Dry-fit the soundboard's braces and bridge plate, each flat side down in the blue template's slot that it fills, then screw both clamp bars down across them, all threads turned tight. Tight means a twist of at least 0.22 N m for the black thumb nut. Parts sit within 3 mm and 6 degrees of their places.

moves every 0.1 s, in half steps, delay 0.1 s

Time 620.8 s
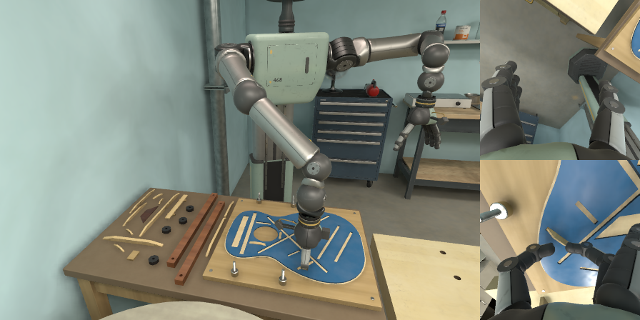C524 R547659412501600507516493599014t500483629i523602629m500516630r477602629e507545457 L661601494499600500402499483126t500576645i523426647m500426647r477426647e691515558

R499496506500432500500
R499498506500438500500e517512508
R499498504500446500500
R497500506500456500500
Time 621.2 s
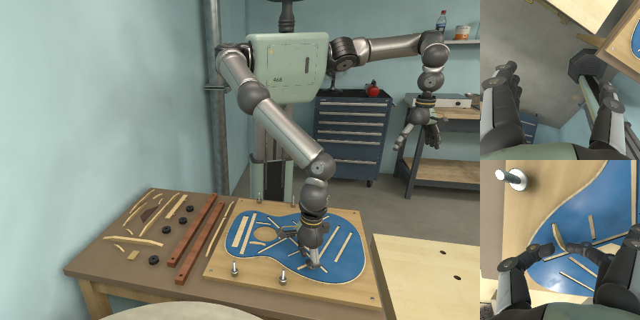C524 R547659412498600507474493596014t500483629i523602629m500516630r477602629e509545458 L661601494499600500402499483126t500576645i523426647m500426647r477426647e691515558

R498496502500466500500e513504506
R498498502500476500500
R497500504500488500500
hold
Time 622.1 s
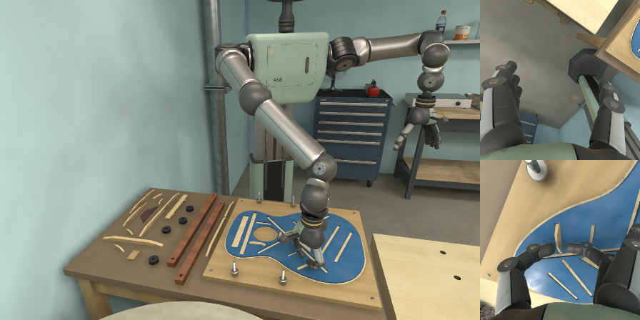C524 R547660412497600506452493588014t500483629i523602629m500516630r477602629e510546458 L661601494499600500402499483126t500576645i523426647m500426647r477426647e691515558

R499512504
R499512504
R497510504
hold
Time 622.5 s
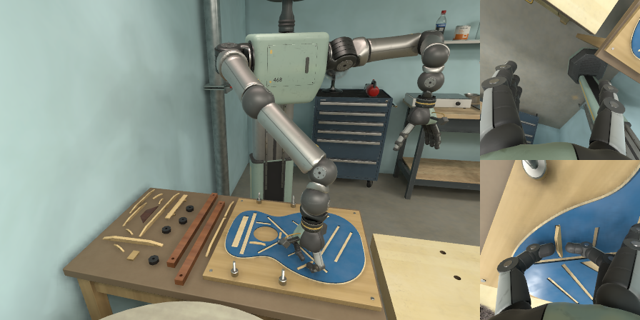C524 R547663412497600506452493588014t500483629i523602629m500516630r477602629e512549460 L661601494499600500402499483126t500576645i523426647m500426647r477426647e691515558

hold
R496498502
hold
hold
R493500509
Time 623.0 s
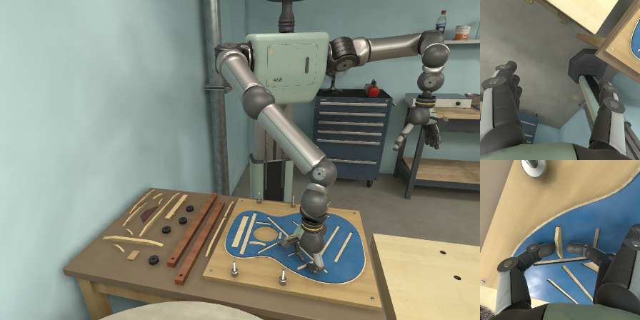C524 R547664412497600506452493588014t500483629i523602629m500516630r477602629e513549460 L661601494499600500402499483126t500576645i523426647m500426647r477426647e691515558

R491500511
R493498509
hold
hold
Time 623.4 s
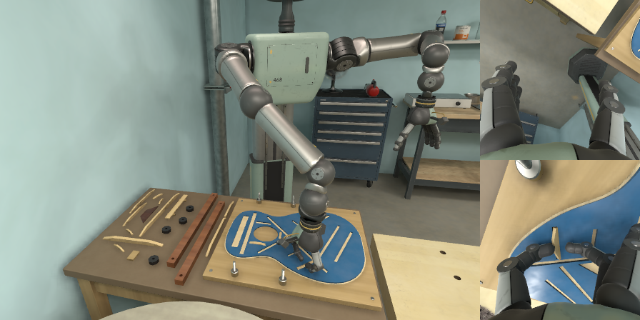C524 R547664413497600506452493588015t500483629i523602629m500516630r477602629e511549459 L661601494499600500402499483126t500576645i523426647m500426647r477426647e691515558

R497496504t500500499
R495496505
R495496505
R495494505
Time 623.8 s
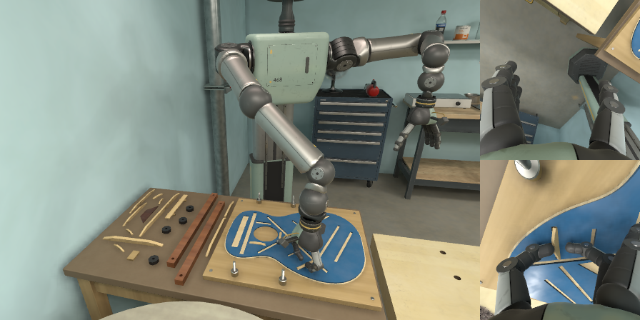C524 R546664413497600506452493588015t500482629i523602629m500516630r477602629e510548459 L661601494499600500402499483126t500576645i523426647m500426647r477426647e691515558

R497494504t500501500
R497496504
R499498504500498500500
hold
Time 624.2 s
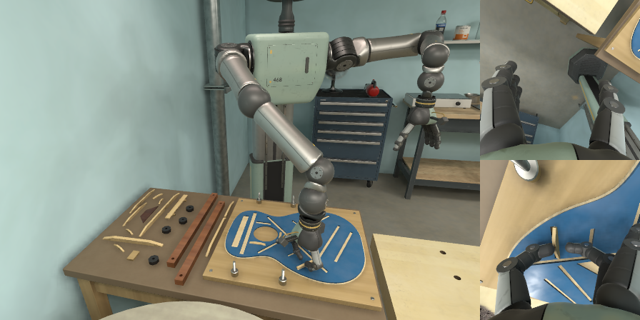C524 R546663414497600506452493588015t500483629i523602629m500516630r477602629e509548458 L661601494499600500402499483126t500576645i523426647m500426647r477426647e691515558

hold
hold
Rm500497500
Rm500495500
hold
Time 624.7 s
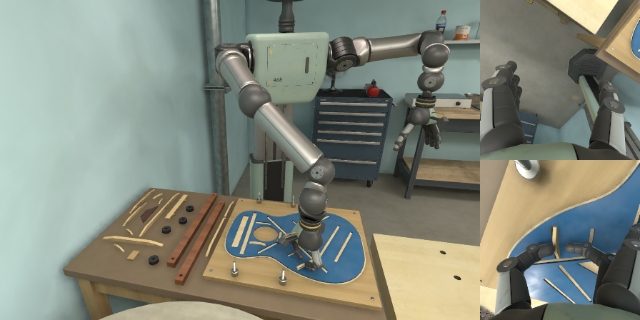C524 R546663414497600506452493587014t500483629i523602629m500515630r477602629e510548458 L661601494499600500402499483126t500576645i523426647m500426647r477426647e691515558

Rm500495500
Rm500495500
Rm500495500
Rm500495500
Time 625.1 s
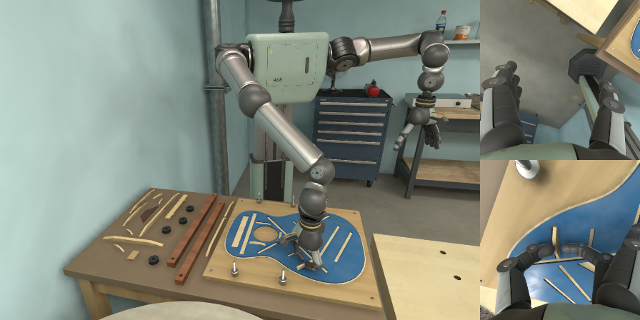C524 R546663414497600506452493587007t500483629i523602629m500508630r477602629e510548458 L661601494499600500402499483126t500576645i523426647m500426647r477426647e691515558

Rt500501500m500499500
Rt500503499i500498502m500498498r500497503
Ri500494505m500498498r500494505
R497498504t500505499i500492506m500496498r500494505
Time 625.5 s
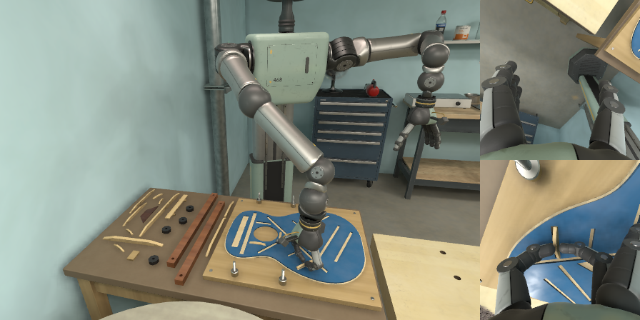C524 R546663413497600506452493587003t500485628i523601631m500505629r477600631e510548458 L661601494499600500402499483126t500576645i523426647m500426647r477426647e691515558

Ri500493506r500494505
Ri500494505r500494505
Rt500503499i500493504m500496498r500493505
Ri500496503m500495498r500496503
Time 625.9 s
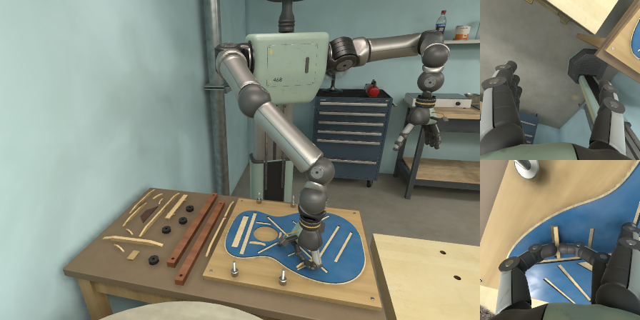C524 R546663414497600506452493587001t500487628i523594637m500505630r477594636e510548458 L661601494499600500402499483126t500576645i523426647m500426647r477426647e691515558

Ri500499501
Rr500498501
Rr500499500
hold
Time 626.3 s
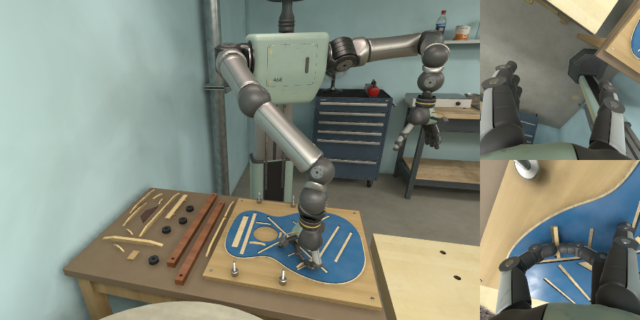C524 R546663414497600506452493587001t500487628i523591639m500505630r477590639e510548458 L661601494499600500402499483126t500576645i523426647m500426647r477426647e691515558

R496494502m500495497r500497502
R498484502502500502500r500495503
R498482496504500503500
R503488490504500503500
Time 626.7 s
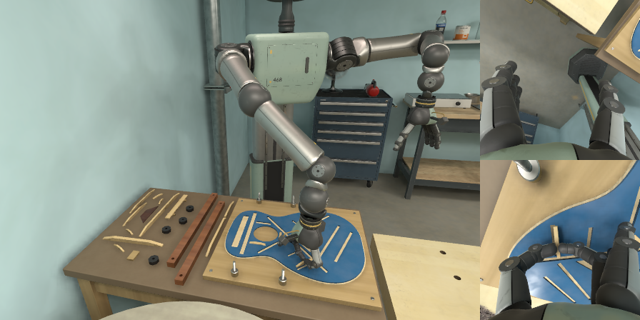C524 R546661413495600508452491587000t500487628i523592638m500505630r477586641e512547459 L661601494499600500402499483126t500576645i523426647m500426647r477426647e691515558

R508494485504502501500
R512494484t500503499r500498501
R511490489502500500500e546526528
hold
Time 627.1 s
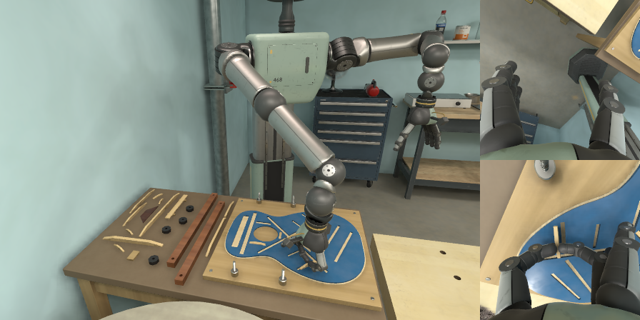C524 R548660410495599510452488587000t500487629i523592638m500505630r477584642e522552464 L661601494499600500402499483126t500576645i523426647m500426647r477426647e691515558

R497496504
hold
hold
hold
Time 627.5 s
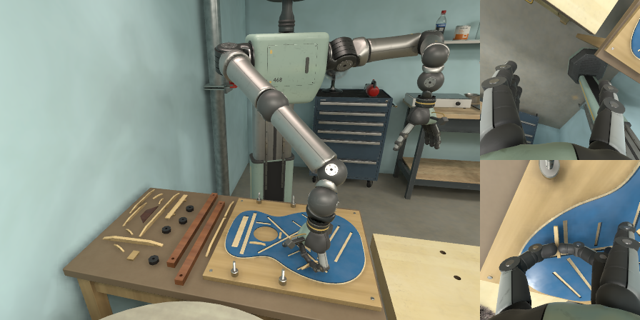C524 R549660409494599511452487587000t500487629i523592638m500505630r477583643e524553466 L661601494499600500402499483126t500576645i523426647m500426647r477426647e691515558

R493502509500500498500
R488504516499500496500
R484506518501500494500
R486504518
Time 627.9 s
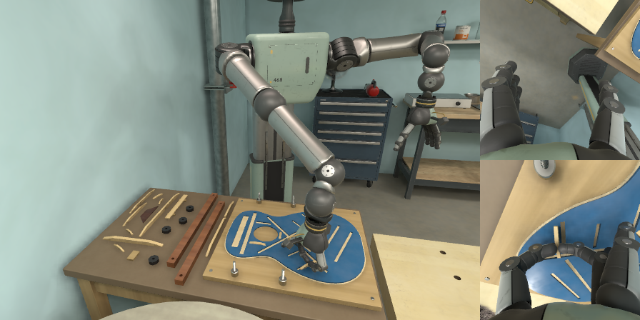C524 R548661411496599511452489587000t500487629i523592638m500505630r477583643e522552464 L661601494499600500402499482126t500576645i523426647m500426647r477426647e691515558

R490504515500500498500
R495504511
R497504508
hold
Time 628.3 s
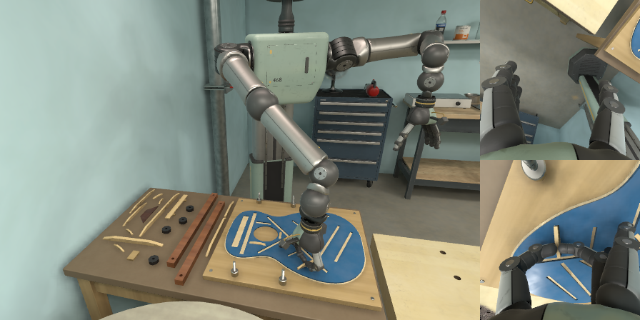C524 R547663412498599511452489587000t500487629i523592638m500505630r477583643e516551461 L661601494499600500402499483126t500576645i523426647m500426647r477426647e691515558

hold
hold
hold
hold
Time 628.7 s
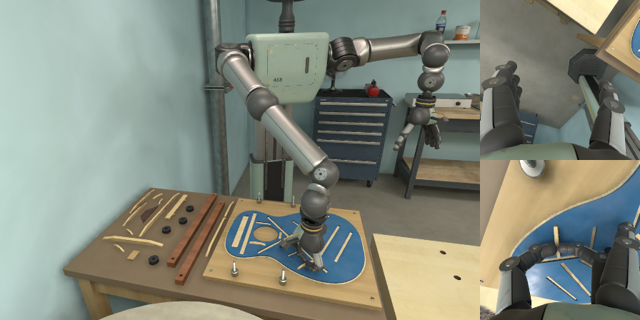C524 R547663412498599511452489587000t500487629i523592638m500505630r477583643e516551461 L661601494499600500402499483126t500576645i523426647m500426647r477426647e691515558

R497496504
R495496507
hold
hold
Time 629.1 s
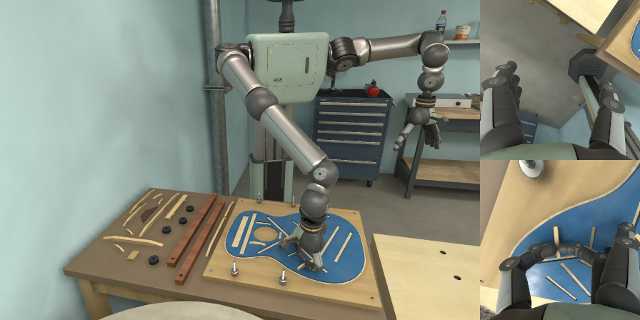C524 R547663413498599511452489587000t500487629i523592638m500505630r477583643e515551461 L661601494499600500402499483126t500576645i523426647m500426647r477426647e691515558

hold
R499496504
hold
hold
hold
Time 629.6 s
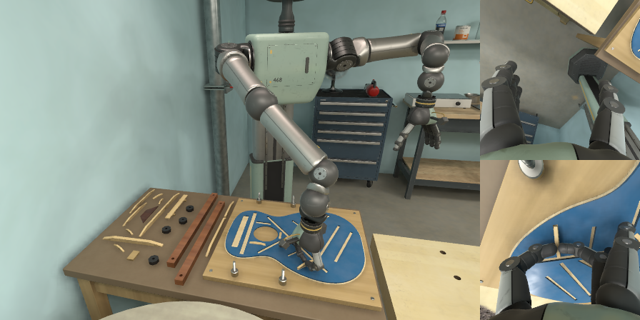C524 R547662413498599511452489587000t500487629i523592638m500505630r477583643e515551461 L661601494499600500402499483126t500576645i523426647m500426647r477426647e691515558

hold
R498498502
R498500502
R499502504500500498500
R497500504501500496500
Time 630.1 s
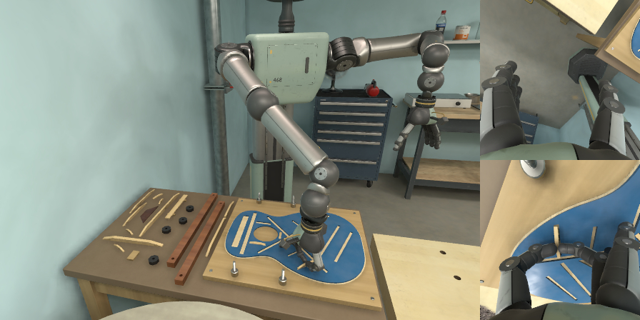C524 R547663412498599511452489587000t500487629i523592638m500505630r477583643e516551462 L661601494499600500402499483126t500576645i523426647m500426647r477426647e691515558

R495500505
hold
hold
R495502505497500504500
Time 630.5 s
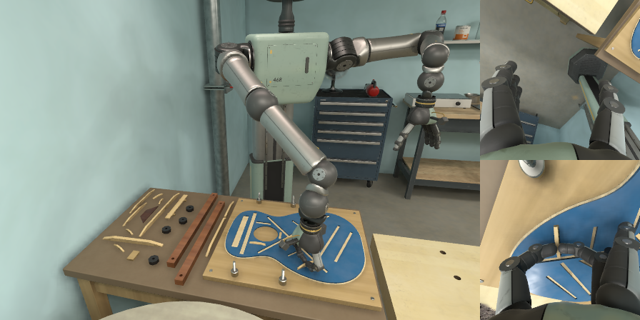C524 R547663413500599512452489587000t500487629i523592638m500505630r477583643e515551461 L661601494499600500402499483126t500576645i523426647m500426647r477426647e691515558

R495502505495500509500
R495502505497500506500
hold
hold
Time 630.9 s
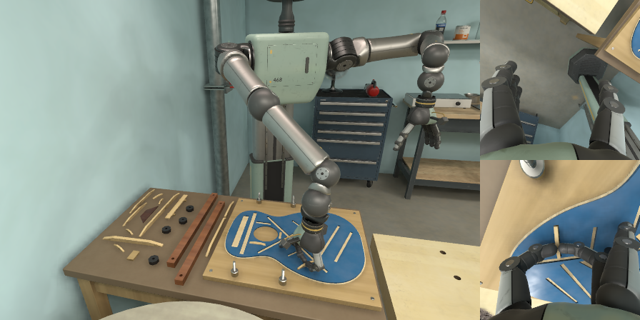C524 R547663413495599510452489587000t500487628i523592638m500505630r477583643e517552462 L661601494499600500402499483126t500576645i523426647m500426647r477426647e691515558

hold
Rt500501500m500497499
Rt500501500m500499500
Rt500499500m500501500
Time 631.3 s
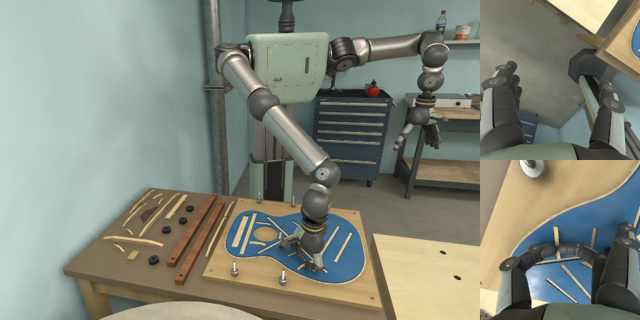C524 R547663413495599510452489587000t500487628i523592638m500505630r477583643e517552462 L661601494499600500402499483126t500576645i523426647m500426647r477426647e691515558

hold
Rt500498500m500502500
Rt500498500m500502500
Rt500495500m500505500
